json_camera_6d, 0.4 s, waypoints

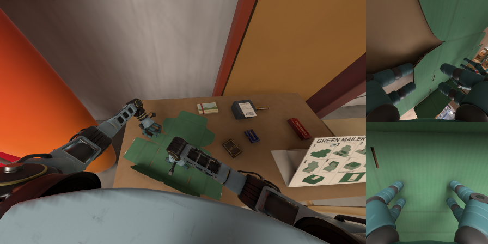R -25 222 673, -1 54 84, -94 -30 19, 81, tips 19 -50 130, 19 47 131, -19 47 131, -19 -51 131. L -166 89 755, 47 81 36, 76 -16 -63, 39, tips 19 28 112, 19 -27 112, -19 -27 111, -19 28 112. Base. Head 10 57. Camera 701, 0 -55 -84
{"right": {"position": [-0.025, 0.222, 0.673], "rotation": [-0.354, 0.784, -0.510, -0.935, -0.301, 0.187], "gripper": 0.081, "thumb": [0.019, -0.050, 0.130], "index": [0.019, 0.047, 0.131], "middle": [-0.019, 0.047, 0.131], "ring": [-0.019, -0.051, 0.131]}, "left": {"position": [-0.166, 0.089, 0.755], "rotation": [0.448, -0.565, 0.693, 0.763, -0.162, -0.626], "gripper": 0.039, "thumb": [0.019, 0.028, 0.112], "index": [0.019, -0.027, 0.112], "middle": [-0.019, -0.027, 0.111], "ring": [-0.019, 0.028, 0.112]}, "base": [0.000, 0.000, 0.000], "head": [0.175, 0.996]}

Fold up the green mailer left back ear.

{"right": {"position": [-0.023, 0.227, 0.685], "rotation": [-0.348, 0.786, -0.511, -0.938, -0.293, 0.188], "gripper": 0.077, "thumb": [0.018, -0.047, 0.131], "index": [0.019, 0.047, 0.131], "middle": [-0.019, 0.047, 0.131], "ring": [-0.019, -0.047, 0.132]}, "left": {"position": [-0.167, 0.086, 0.748], "rotation": [0.605, -0.582, 0.544, 0.662, -0.013, -0.750], "gripper": 0.039, "thumb": [0.019, 0.029, 0.113], "index": [0.019, -0.027, 0.111], "middle": [-0.019, -0.027, 0.112], "ring": [-0.019, 0.028, 0.112]}, "base": [0.000, 0.000, 0.000], "head": [0.174, 0.996]}
